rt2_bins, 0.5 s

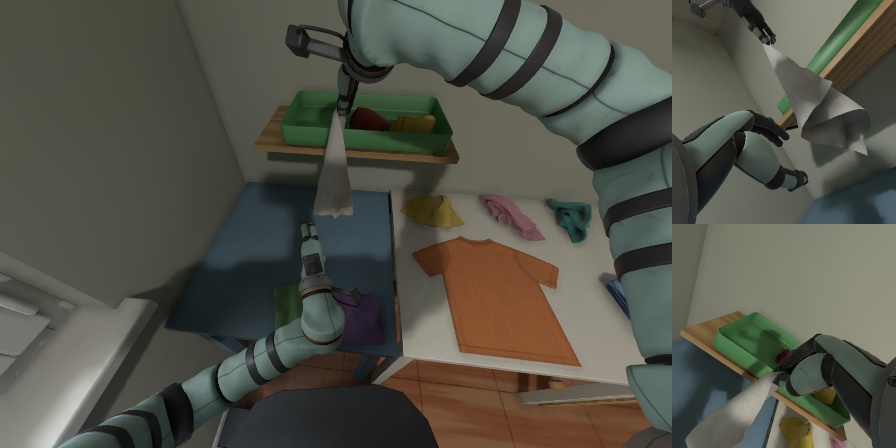R 552 -36 1190, 24 19 -95, 96 -20 20, 0, tips 13 39 102, 17 46 105, 3 45 104. L 476 33 931, 89 9 -45, -43 -18 -88, 48, tips 12 -9 104, 18 -69 106, 3 -69 105. Base. Head -3 41. Camera 148 -4 1354, 65 -4 -76, -5 -100 1

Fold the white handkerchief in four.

0 135 138 150 128 127 114 255 128 128 128 128 128 128 128 128 128 128 107 146 146 75 132 104 128 128 128 128 128 128 128 128 128 128 128 128 128 128
